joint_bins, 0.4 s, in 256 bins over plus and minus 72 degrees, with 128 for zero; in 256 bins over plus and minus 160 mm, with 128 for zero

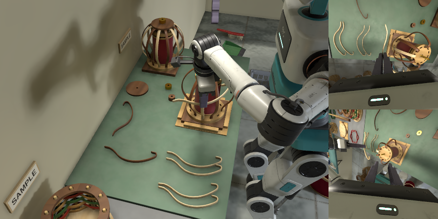R joints 130 51 -100 106 -40 77 56, 375 -98 382, -4 53 -85, 1 -85 -53, 36. L joints 111 56 -98 114 -67 85 -112, 393 190 230, -4 -22 -98, 18 -96 21, 5. Torso joints 365. Base. Camera 412 1019 958, 10 -73 -68, -99 -13 -1

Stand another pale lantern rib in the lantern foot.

122 122 132 130 132 111 131 78 138 138 131 127 156 118 184 1 128 128 128 128
